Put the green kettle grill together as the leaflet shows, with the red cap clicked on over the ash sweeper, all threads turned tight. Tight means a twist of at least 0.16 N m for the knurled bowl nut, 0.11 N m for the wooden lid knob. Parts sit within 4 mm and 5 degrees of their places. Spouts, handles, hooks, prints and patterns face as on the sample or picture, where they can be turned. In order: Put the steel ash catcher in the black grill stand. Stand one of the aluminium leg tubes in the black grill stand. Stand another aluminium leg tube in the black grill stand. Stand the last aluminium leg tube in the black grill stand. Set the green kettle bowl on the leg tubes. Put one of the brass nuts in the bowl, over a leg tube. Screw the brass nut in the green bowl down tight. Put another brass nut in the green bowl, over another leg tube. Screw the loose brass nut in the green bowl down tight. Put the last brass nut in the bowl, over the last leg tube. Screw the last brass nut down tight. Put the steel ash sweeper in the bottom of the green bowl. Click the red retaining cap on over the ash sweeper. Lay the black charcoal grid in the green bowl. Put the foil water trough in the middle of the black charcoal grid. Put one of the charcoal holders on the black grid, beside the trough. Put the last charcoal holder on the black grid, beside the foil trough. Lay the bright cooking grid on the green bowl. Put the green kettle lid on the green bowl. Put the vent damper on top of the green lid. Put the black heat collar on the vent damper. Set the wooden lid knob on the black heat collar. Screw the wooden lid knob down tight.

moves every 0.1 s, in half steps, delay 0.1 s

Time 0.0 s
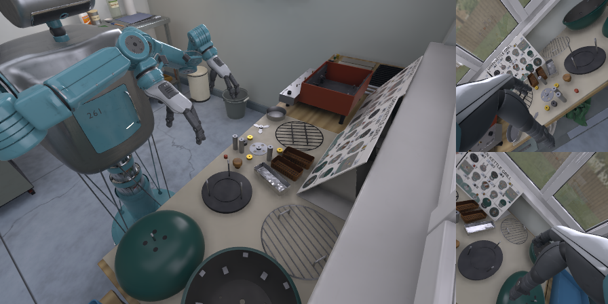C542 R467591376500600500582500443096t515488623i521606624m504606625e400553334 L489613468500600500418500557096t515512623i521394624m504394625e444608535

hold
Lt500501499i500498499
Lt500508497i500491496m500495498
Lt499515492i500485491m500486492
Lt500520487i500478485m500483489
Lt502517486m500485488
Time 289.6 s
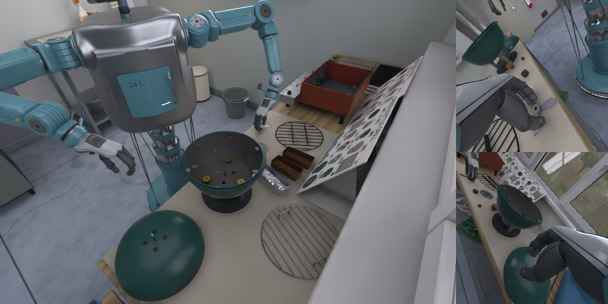C542 R416619369510599498598490481033t515523624i523571625m507571625e319559390 L533669482500600500553500585038t515480624i524427625m506427625e532562537

Lt500495500i500505500m500504501
hold
Lt500496500i500505500m500505500
Lt500496500i500505500m500505500
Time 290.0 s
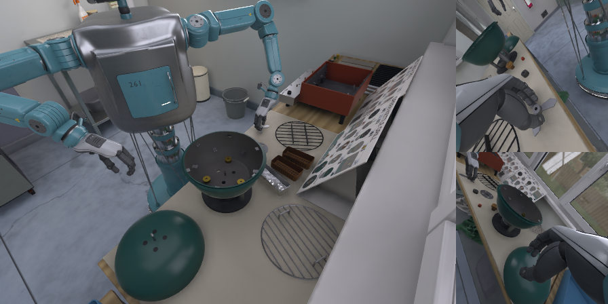C542 R416619369510599498598490481033t515523624i523571625m507571625e319559390 L533668482500600500553500585030t515476624i524431625m506430626e532562537

Li500505500m500505500
Lt500497500i500505500m500505500
Lt500496500i500505500m500505500
Li500505500m500505500
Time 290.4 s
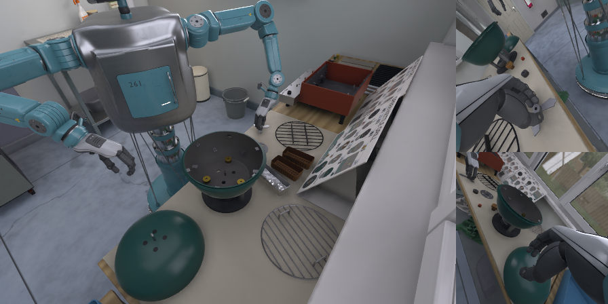C542 R416619369510599498598490481033t515523624i523571625m507571625e319559390 L533668482500600500553500585019t516471624i524438625m506437625e532562537

Lt499496500i500505500m500505500
Lt499501500i500505500m500505500
Li500501500m500505500
Lt500497499i500501499m500500499
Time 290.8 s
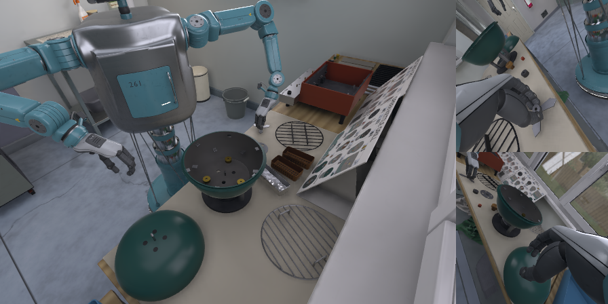C542 R416619369510599498598490481033t515523624i523571625m507571625e319559390 L533668482500600500553500585014t515472625i524443626m506442625e532562537

Lt501491498i499502499m500500499
Lt501487497i499504498m500501498
Lt501492498i499504499m500502499
Lm500503499
hold
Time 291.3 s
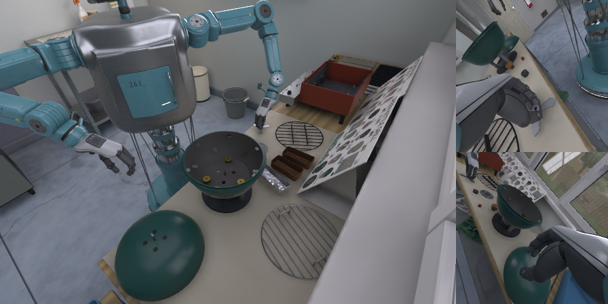C542 R416619369510599498598490481033t515523624i523571625m507571625e319559390 L533669482500600500553500585012t515469624i524442626m506441625e532562537

Li499505498
Lt500493498
hold
Lt501492498
L498496500
L498490500
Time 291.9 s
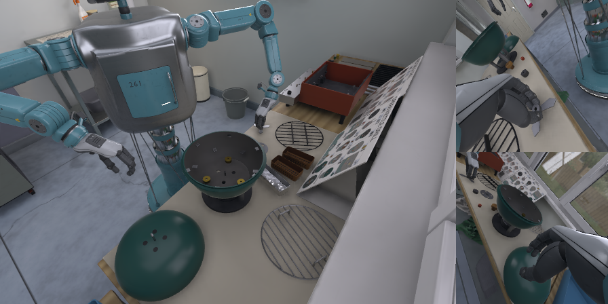C542 R416619369510599498598490481033t515523624i523571625m507571625e319559390 L533668482500600500553500585012t515469624i524443625m506441625e532562537

L496474493m500503499
L491456479
L483438463500498500500
L477426446t501491498m500504499
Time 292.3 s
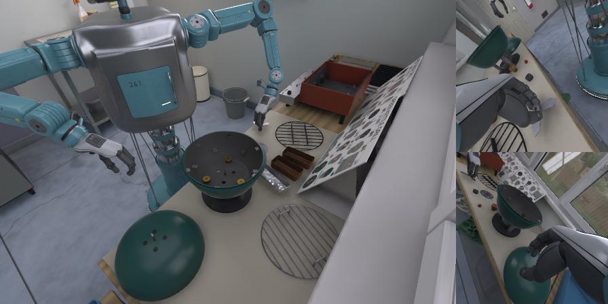C542 R416619369510599498598490481033t515523624i523571625m507571625e319559390 L531660478500600500553500585012t515469624i524443625m506441625e531557539

L470422433t501490497i499505498m500504498
L467422426
L466424422
L466424422500498502500
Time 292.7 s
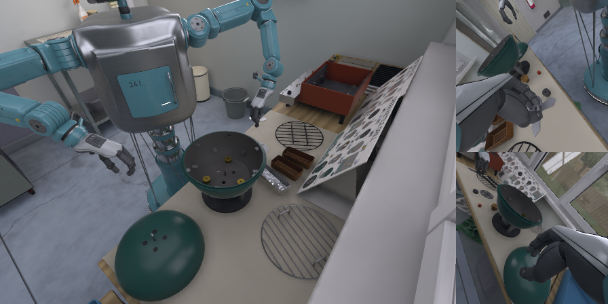C542 R416619369510599498598490481033t515523624i523571625m507571625e319559390 L525646465501600500553500585011t515468624i524442625m506441625e531552538

L465426420
L465426418500496500500
L465428418
L465428418
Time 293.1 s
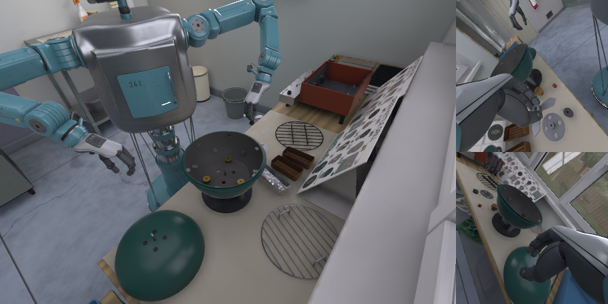C542 R416619369510599498598490481033t515523624i523571625m507571625e319559390 L518630448501600501552499586011t515468624i524442625m506441625e533552533

L464434414498498502500
L461442410
L460454406498496500500
L457468401
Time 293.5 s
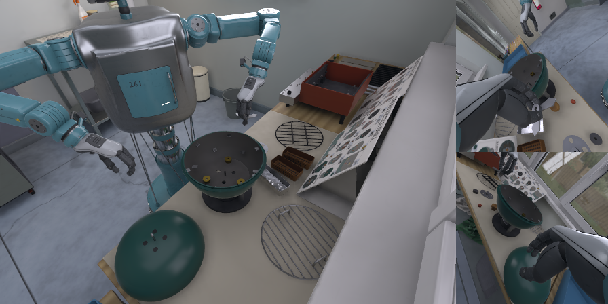C542 R416619369510600498598490481033t515523624i523571625m507571625e319559389 L509616428500600500550500586011t515468624i524442625m506441625e540570517

L457482399e503576376
L454498398500498500500e492560377
L457514401
L458530407
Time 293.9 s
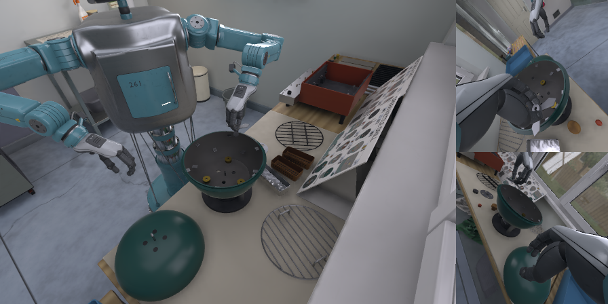C542 R416619369510600498598490481033t515523624i523571625m507571625e319559389 L500615407500600501549499587011t515468624i524442625m506441625e538584491

L462544416
L468556429
L473560443498498500500
L480558455
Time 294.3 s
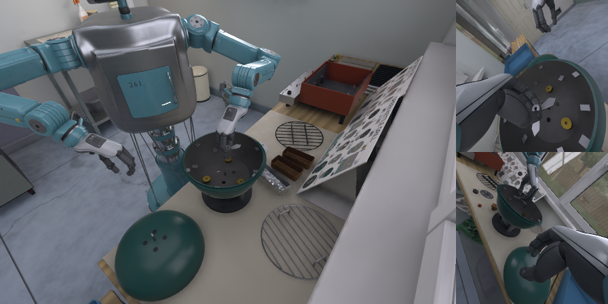C542 R416619369510599498598490481033t515523624i523571625m507571625e319559389 L493625391500600501549499587011t515468624i524442625m506441625e532592476

L487546468
L492532481
L496518491
hold
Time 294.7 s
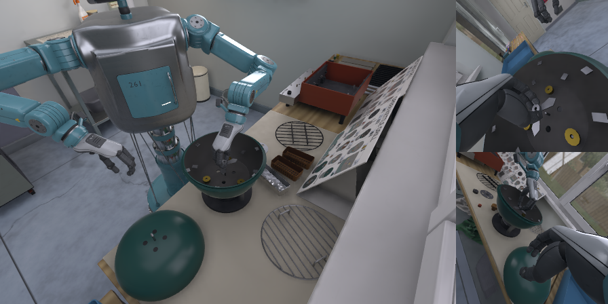C542 R416619369510599498598490481033t515523624i523571625m507571625e319559389 L490633386500600500548500588011t515468624i524442625m506441625e529595472

L500500500
hold
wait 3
L500506500500502500500
L500514500
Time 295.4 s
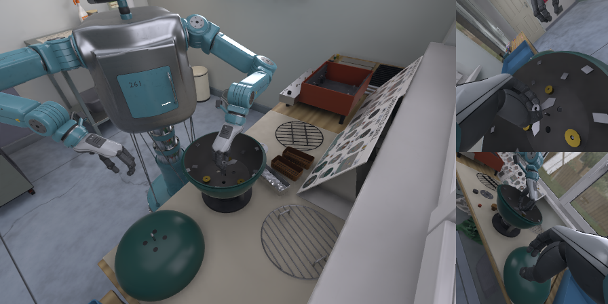C542 R416619369510599498598490481033t515523624i523571625m507571625e319559390 L490633386500600500548500588011t515468624i524442625m506441625e529595473

L500522500500504500500
L500528500500504498500
L500530498500504498500
L500528498
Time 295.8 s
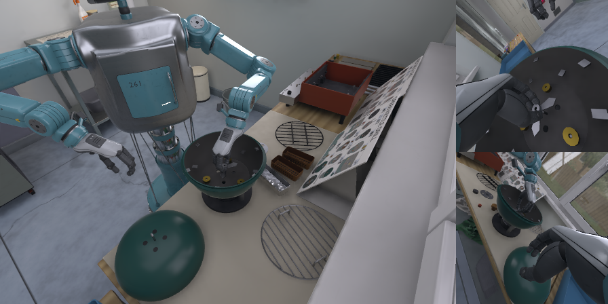C542 R416619369510599498598490481033t515523624i523571625m507571625e319559390 L490638386501600500551500586011t515468624i524442625m506441625e528597473

L498522500
L498514502
L500506500
hold
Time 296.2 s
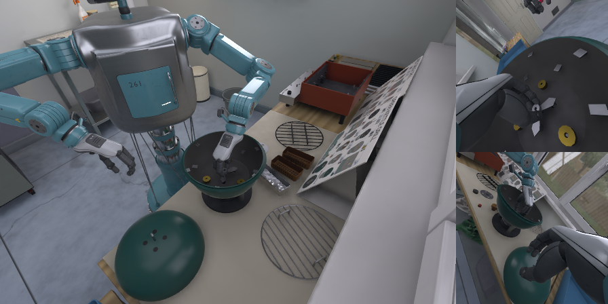C542 R416619369510599498598490481033t515523624i523571625m507571625e319559390 L490642386501600500551500586011t515468624i524442625m506441625e527599473

hold
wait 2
L500502500
L500506500
L500512500
